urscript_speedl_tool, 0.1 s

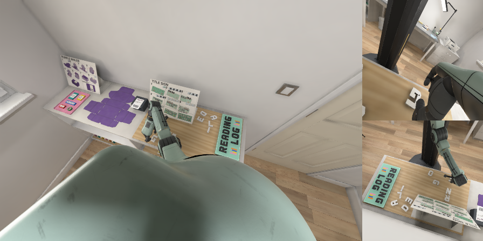R -224 874 394, 0 100 0, -49 0 -87, 26, tips 22 25 129, 22 88 130, 8 53 89, -13 48 79. Base. Head 41 58. Camera 937, 0 85 52, 100 0 0

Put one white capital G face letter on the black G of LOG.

speedl(in_tool([0.000, 0.000, 0.035, 0.00, 0.00, 0.00]), a=5)
rq_move(196)
set_thumb([-0.004, -0.020, 0.006])
set_index([0.006, 0.012, 0.006])
set_middle([0.000, 0.000, 0.000])
set_ring([0.000, 0.000, 0.000])
set_base([0.000, 0.000, 0.00])
set_head([0.00, 0.00])
